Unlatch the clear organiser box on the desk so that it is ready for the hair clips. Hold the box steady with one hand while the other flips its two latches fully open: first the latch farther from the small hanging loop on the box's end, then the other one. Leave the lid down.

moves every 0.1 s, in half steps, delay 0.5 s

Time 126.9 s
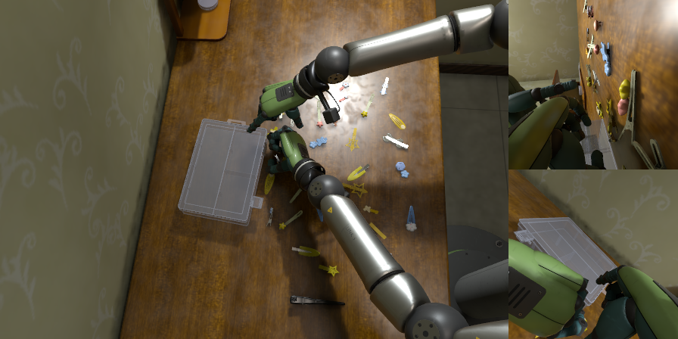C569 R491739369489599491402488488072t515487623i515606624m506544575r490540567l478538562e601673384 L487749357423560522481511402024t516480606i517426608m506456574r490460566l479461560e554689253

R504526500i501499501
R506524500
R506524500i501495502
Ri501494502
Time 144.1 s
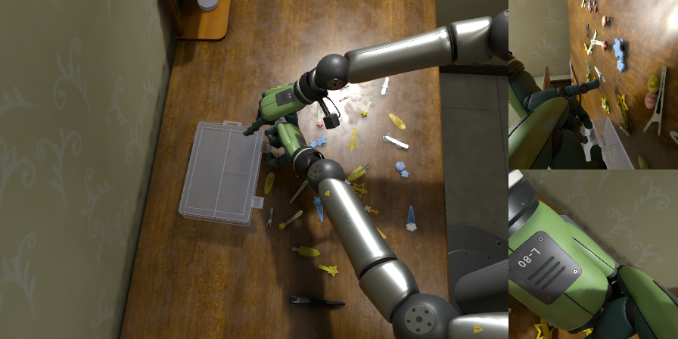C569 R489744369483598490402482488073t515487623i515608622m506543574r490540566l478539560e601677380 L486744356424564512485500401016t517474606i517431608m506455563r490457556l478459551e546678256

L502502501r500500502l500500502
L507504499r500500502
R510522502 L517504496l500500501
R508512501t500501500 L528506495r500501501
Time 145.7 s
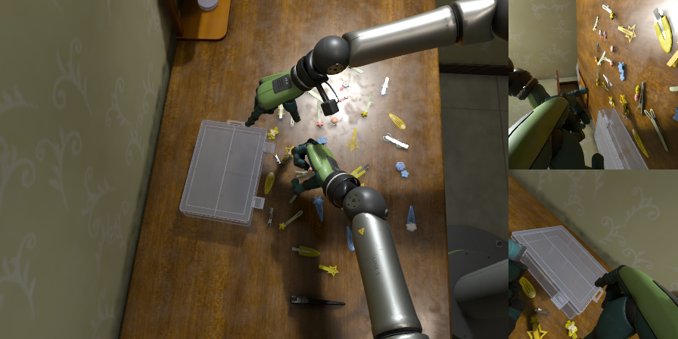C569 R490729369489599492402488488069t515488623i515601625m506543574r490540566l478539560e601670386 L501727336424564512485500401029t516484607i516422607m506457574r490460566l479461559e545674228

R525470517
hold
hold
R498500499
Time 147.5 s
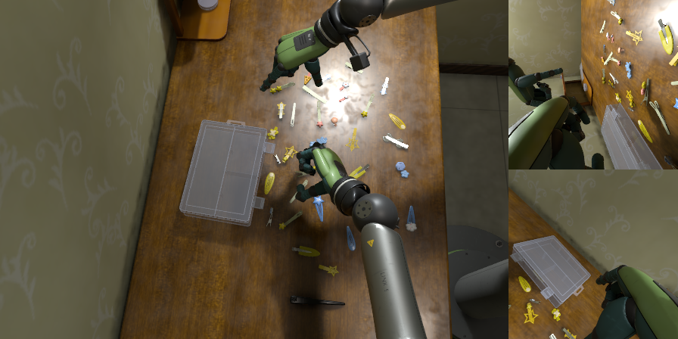C569 R501706378489599492402488487071t515488623i515606624m506543574r490540566l478539560e612661405 L503719331424564512485500401029t516484607i516422607m506457574r490460566l479461559e544667220

hold
hold
hold
hold
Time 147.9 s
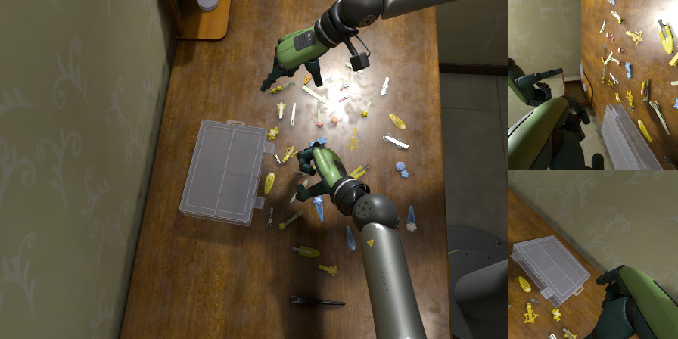C569 R501706378489599492402488487071t515488623i515606624m506543574r490540566l478539560e612661405 L503719331424564512485500401029t516484607i516422607m506457574r490460566l479461559e544667220

done
